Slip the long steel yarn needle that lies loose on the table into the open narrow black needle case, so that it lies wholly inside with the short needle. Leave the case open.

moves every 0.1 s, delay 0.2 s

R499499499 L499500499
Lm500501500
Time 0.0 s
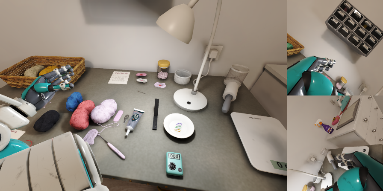C540 R568535264476490597586544526064t510492581i514569582m503570583r492570580l481569568e563571192 L458538311590487542543505410064t510508581i514431582m503430583r492430580l481431568e459588265

Li499500500m500513499r500507501l500501501
R500500499 L500499499t500500499i497500499m500529490r500528496l501516505
Li496500498m501537475r501542478l504536498
Lt500500498i497500498m501528471r502535465l505541479
Lm501513478r501517471l504527469
Lr500503483l501508475
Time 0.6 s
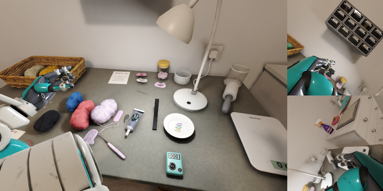C540 R568535264476490597586544526064t510492581i514569582m503570583r492570580l481569568e563571192 L458537311590487542543505410049t510507581i511432582m503464567r492465570l484457571e459588265

Lm500501495r500500494l500500488
hold
L500500501500501502500t500494497i500509494l500500498
L503500505500502505500t500488493i500511493r500500499
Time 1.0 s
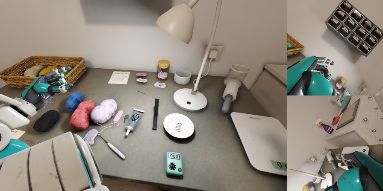C540 R568535264476490597586544526064t510492581i514569582m503570583r492570580l481569568e563571192 L458537311590487542543505410046t510507579i510431580m504471551r493474545l486474541e459588265

L506500512500503509500i500510493
L510501518499504514500t500491495i500509497
L512504522499505517500t500490498i500509499
L513506523499506518500t501486499i501512500
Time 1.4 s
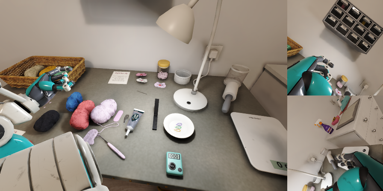C540 R568535264476490597586544526064t510492581i514569582m503570583r492570580l481569568e563571192 L460538315592496539539509409029t510496573i510443573m504472550r493474544l486474540e456587268

L514508524499506518500i501511500
L514510524499506518500i501505500
L515513524500505518500i500504500
L515514525500505518500t500501500
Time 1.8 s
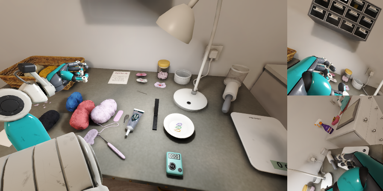C540 R568535264476490597586544526064t510492581i514569582m503570583r492570580l481569568e563571192 L466542325593521531528516405010t511483572i511455573m504472549r493474544l486474540e451583273

L515515525499506518500t500501500
L515517524499506519500
L515519524499506519500t500495498i501507496m500500499r500500499l501500499
L515519524499505518500t500498500i500500499r501500500
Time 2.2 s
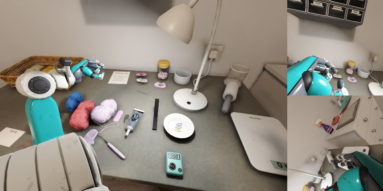C540 R568535264476490597586544526064t510492581i514569582m503570583r492570580l481569568e563571192 L473549336586545523514521403008t511482572i511457573m504472549r493474544l486474540e448579279

L515520524500505518500i500499500m500499500
L515520524500506518500
L515521523499506518500
L515521522499505518500r499500500
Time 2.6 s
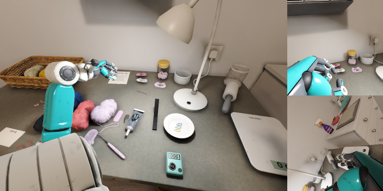C540 R568535264476490597586544526064t510492581i514569582m503570583r492570580l481569568e563571192 L479558347572567515500522403005t511480572i512458572m504471549r494474543l486474539e447574285

L515522521499505518500
L514521521500506518500
L514521520500506518500
L514521519499506518500
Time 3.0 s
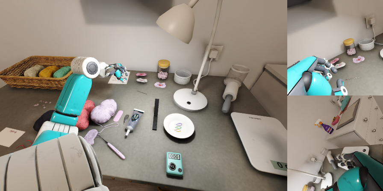C541 R568536265474490596585544528064t510492581i514569582m503570583r492570580l481569568e565572193 L483570355553584510488519402006t511480572i511457573m504471549r493474544l486474539e447568291

L513521518499506518500
L512520517500506518500
L510518515500505517500
L508516513500505516500
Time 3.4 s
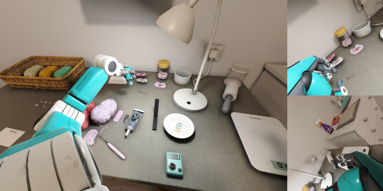C541 R568536265474490596585544528064t510492581i514569582m503570583r492570580l481569568e565572192 L488579364529596504475512404006t511480572i511457573m504471549r493474544l486474539e451560300

L507512509500504513500
L505507504500503508500
L502503501500501504500
hold
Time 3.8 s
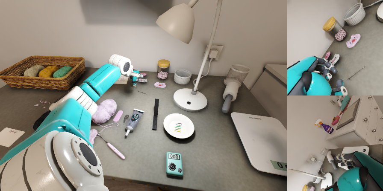C541 R568536264474490596585544528064t510492581i514569582m503570583r492570580l481569568e565572192 L491586369509600503467505406006t511480572i511457573m504471549r493474544l486474539e458557304

hold
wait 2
L500499497
L500498496
L499498496
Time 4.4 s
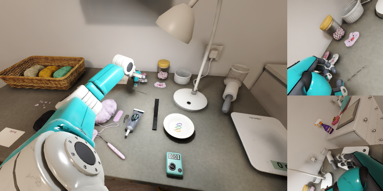C541 R568536264474490596585544528064t510492581i514569582m503570583r492570580l481569568e565572192 L491586370507600503467505406006t511480572i511457573m504471549r493474544l486474539e458558305

hold
hold
L502506500500501500500
L505514502
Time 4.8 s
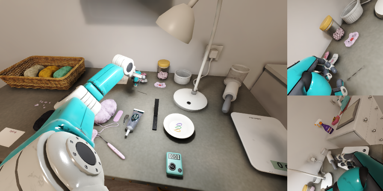C541 R568536264474490596585544528064t510492581i514569582m503570583r492570580l481569568e565572192 L491586369507600503467505406006t511480572i511457573m504471549r493474544l486474539e458557304

L508523505500501500500
L508528506500501500500
L505525503
L502519500
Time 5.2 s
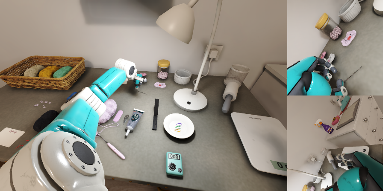C541 R568536264474490596585544528064t510492581i514569582m503570583r492570580l481569568e565572192 L494594372507600502465504406006t511480572i511457573m504471549r493474544l486474539e465560305

L500512499
L500506498
L500502498
hold
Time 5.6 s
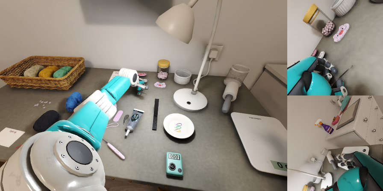C541 R568536264474490596585544528064t510492581i514569582m503570583r492570580l481569568e565572192 L495601373507600502465504406006t511480572i511457573m504471549r493474544l486474539e468562305

hold
L499501498
L499500498t501501502
hold
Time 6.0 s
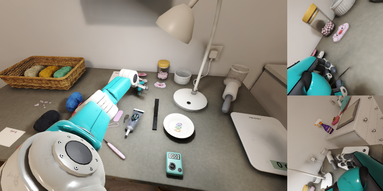C540 R568535264476490597586544526064t510492581i514569582m503570583r492570580l481569568e563571192 L498600374507600502463504407006t511480571i512457573m504471549r493474544l486474539e469561307

hold
Lt501496501i500505500
hold
L500500498
Li501505500
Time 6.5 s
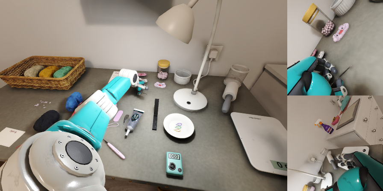C540 R568535264476490597586544526064t510492581i514569582m503570583r492570580l481569568e563571192 L497600374507600502463504407003t511478572i512460573m504471549r493474544l486474539e469561307

Lt500498500i501505500
Lt500498500
Lt500497500i500504500
hold
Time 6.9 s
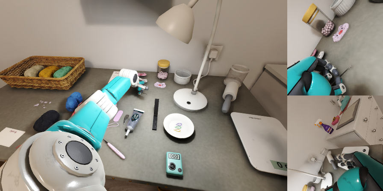C540 R568535264476490597586544526064t510492581i514569582m503570583r492570580l481569568e563571192 L498600374507600502463504407000t511476572i513466573m504471549r493474544l486474539e469561307

Lt500497501
Lt500499499i500502499
Lt501496498i501505497m500500498r500500498l500500499
Ll500500498
Lt501495498
Lm500500498r500500498
L499499498
L499496498m500500498r500500498l500500498
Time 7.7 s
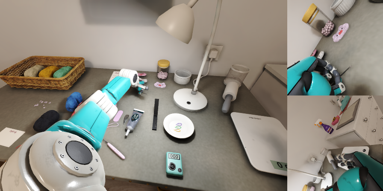C541 R568536264474490596585544528064t510492581i514569582m503570583r492570580l481569568e565572193 L495601373507600502465504406000t511475572i513467573m504471547r493474541l486474537e468562305

L499493498
L499490498t501494497i501506496m500500498r500499499
L499489497
L499487497
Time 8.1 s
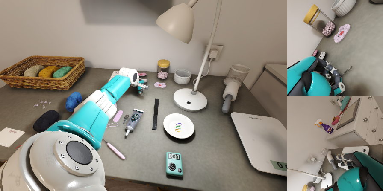C541 R568536264474490596585544528064t510492581i514569582m503570583r492570580l481569568e565572192 L495599373507600502465504406000t511474572i513467573m504471545r493474539l486474535e467561305

L500484498i501506496m500500498r500499498l500499499
L500482498
L500483498
L499489498
